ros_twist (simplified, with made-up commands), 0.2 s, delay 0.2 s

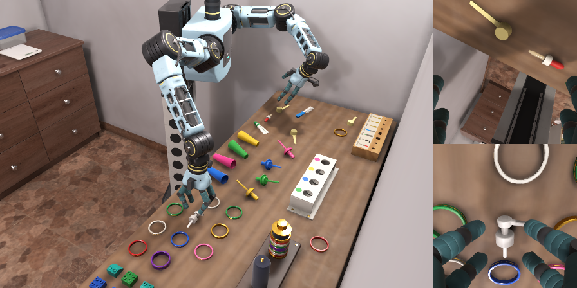R 141 -672 838, -3 -13 -99, 97 -24 0, 36, tips 19 -26 131, 19 26 131, -19 26 131, -19 -26 131. L 381 8 930, -49 34 -80, -6 -93 -36, 112, tips 19 66 131, 19 -66 131, -19 -66 131, -19 66 131. Base. Camera 362 -1446 1665, -16 79 -59, 98 20 0

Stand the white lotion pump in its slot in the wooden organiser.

right_twist: {linear: {x: 0.002, y: 0.001, z: -0.085}, angular: {x: 0.00, y: 0.00, z: 0.00}}
right_gripper: {position: 0.036}
right_thumb: {thumb_x: 0.000, thumb_y: 0.000, thumb_z: 0.000}
right_index: {index_x: 0.000, index_y: 0.000, index_z: 0.000}
right_middle: {middle_x: 0.000, middle_y: 0.000, middle_z: 0.000}
right_ring: {ring_x: 0.000, ring_y: 0.000, ring_z: 0.000}
left_twist: {linear: {x: 0.000, y: 0.000, z: 0.000}, angular: {x: 0.00, y: 0.00, z: 0.00}}
left_gripper: {position: 0.112}
left_thumb: {thumb_x: 0.000, thumb_y: 0.000, thumb_z: 0.000}
left_index: {index_x: 0.000, index_y: 0.000, index_z: 0.000}
left_middle: {middle_x: 0.000, middle_y: 0.000, middle_z: 0.000}
left_ring: {ring_x: 0.000, ring_y: 0.000, ring_z: 0.000}
cmd_vel: {linear: {x: 0.000, y: 0.000}, angular: {z: 0.00}}
